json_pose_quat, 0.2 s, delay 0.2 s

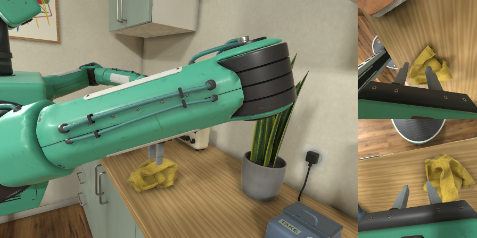R 438 -89 141, 0 0 -100, 0 100 0, 42. L 493 144 141, -11 -10 -99, 86 -51 -5, 42. Camera 135 -647 436, 55 80 -25, 83 -55 8
{"right": {"position": [0.438, -0.089, 0.141], "rotation": [0.001, 0.000, -1.000, 0.001], "gripper": 0.042}, "left": {"position": [0.493, 0.144, 0.141], "rotation": [0.015, 0.865, 0.495, -0.075], "gripper": 0.042}}

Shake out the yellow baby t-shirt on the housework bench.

{"right": {"position": [0.435, -0.074, 0.119], "rotation": [-0.001, 0.000, -1.000, 0.001]}, "left": {"position": [0.488, 0.135, 0.117], "rotation": [0.026, 0.924, 0.374, -0.081]}}
